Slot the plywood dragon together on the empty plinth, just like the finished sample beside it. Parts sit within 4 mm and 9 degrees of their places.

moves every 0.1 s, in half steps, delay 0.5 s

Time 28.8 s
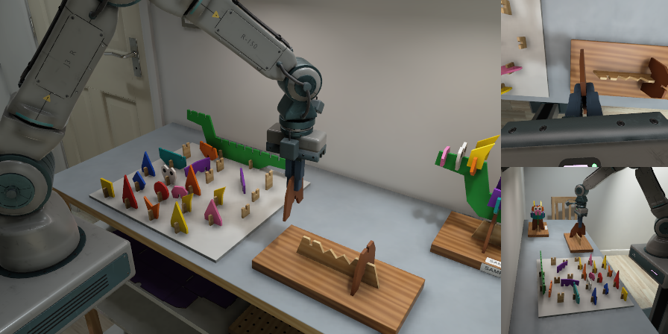C529 R527623442499600500585501447006e457515428

R498512501
hold
hold
R501504502500502500500
R501510502
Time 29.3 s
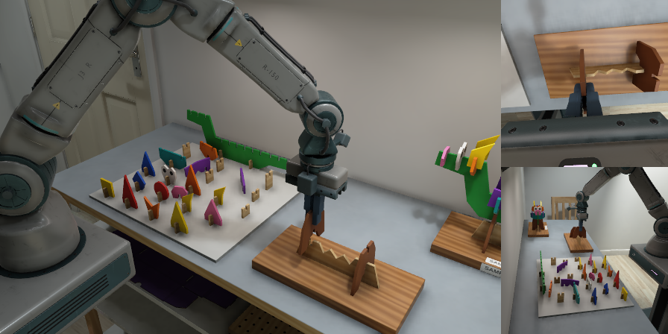C529 R533635433499600500580501440006e465521427

R501518502
R500522500
R500524500e508510509
R500524500
R500524500
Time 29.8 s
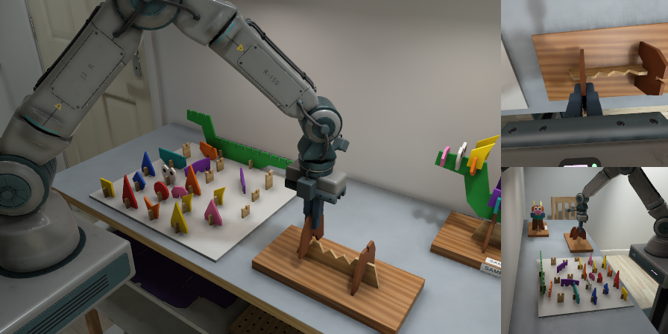C529 R532637433499600500580501440006e465522427

R499520498
R500518500
R500514500
hold
hold
